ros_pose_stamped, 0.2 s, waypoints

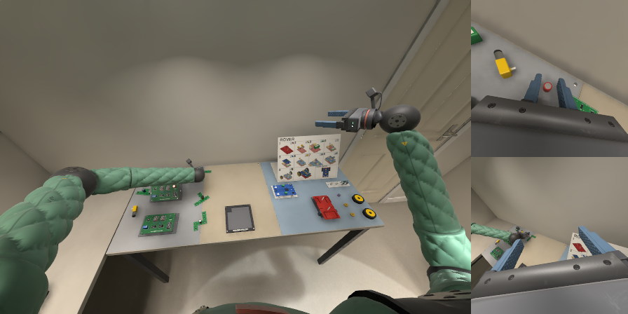R 675 -434 532, 74 58 -34, 61 -79 -1, 110. L 932 197 34, 77 27 -58, 33 -94 0, 32. Base. Camera 147 -13 841, 74 -8 -67, -11 -99 0
right_pose: {position: {x: 0.6750, y: -0.4339, z: 0.5317}, orientation: {x: -0.776, y: -0.262, z: -0.541, w: 0.190}}
right_gripper: {position: 0.1100}
left_pose: {position: {x: 0.9316, y: 0.1966, z: 0.0341}, orientation: {x: -0.876, y: -0.147, z: -0.452, w: 0.077}}
left_gripper: {position: 0.0315}
base: {forward: 0.0000, left: 0.0000, turn_left: 0.000}

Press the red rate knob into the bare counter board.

right_pose: {position: {x: 0.6751, y: -0.4340, z: 0.5316}, orientation: {x: -0.776, y: -0.262, z: -0.541, w: 0.190}}
left_pose: {position: {x: 0.9324, y: 0.1973, z: 0.0236}, orientation: {x: -0.876, y: -0.147, z: -0.453, w: 0.076}}
